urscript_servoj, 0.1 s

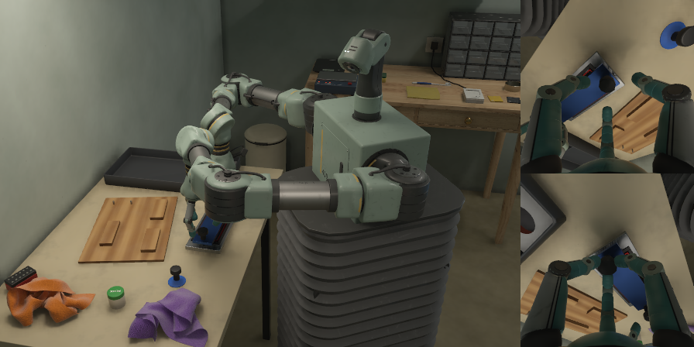R joints 82 68 -84 139 -130 112 130, 326 -292 66, 0 0 -100, 9 100 0, 23, tips 0 -19 146, 17 10 146, -16 10 145. L joints 93 -7 -92 86 -120 106 109, 417 -138 91, 0 0 -100, 65 76 0, 66, tips 0 48 147, 32 -18 147, -33 -19 147. Torso joints 295. Base. Camera 601 1049 915, -25 -83 -49, -96 29 -2
servoj([1.4264, 1.1828, -1.4587, 2.4328, -2.2650, 1.9512, 2.2741]) # right
rq_move(213) # right
set_thumb([0.000, -0.019, 0.146]) # right
set_index([0.017, 0.010, 0.146]) # right
set_middle([-0.016, 0.010, 0.145]) # right
servoj([1.6272, -0.1197, -1.6072, 1.5079, -2.1026, 1.8544, 1.9016]) # left
rq_move(137) # left
set_thumb([0.000, 0.048, 0.147]) # left
set_index([0.032, -0.018, 0.147]) # left
set_middle([-0.033, -0.019, 0.147]) # left
set_torso([0.295])
set_base([0.000, 0.000, 0.0000])

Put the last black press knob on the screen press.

servoj([1.3589, 1.1803, -1.3876, 2.4343, -2.2925, 1.9878, 2.7510]) # right
rq_move(240) # right
set_thumb([-0.001, -0.013, 0.144]) # right
set_index([0.010, 0.006, 0.143]) # right
set_middle([-0.010, 0.006, 0.142]) # right
servoj([1.6256, -0.1198, -1.6081, 1.5075, -2.1034, 1.8535, 1.9019]) # left
rq_move(166) # left
set_thumb([0.000, 0.036, 0.147]) # left
set_index([0.027, -0.015, 0.147]) # left
set_middle([-0.028, -0.016, 0.147]) # left
set_torso([0.296])
set_base([0.000, 0.000, 0.0003])
